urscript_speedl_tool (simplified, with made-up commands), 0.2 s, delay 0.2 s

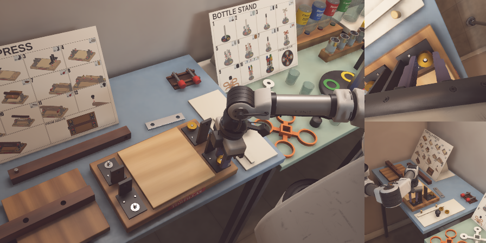R 207 804 591, 0 100 0, 26 0 -97, 29. Base. Camera 1666, 9 74 66, 99 -12 0

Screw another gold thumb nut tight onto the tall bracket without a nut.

speedl(in_tool([0.000, 0.000, 0.002, 0.00, 0.00, 0.01]), a=5)
rq_move(153)
set_base([0.000, 0.000, 0.00])
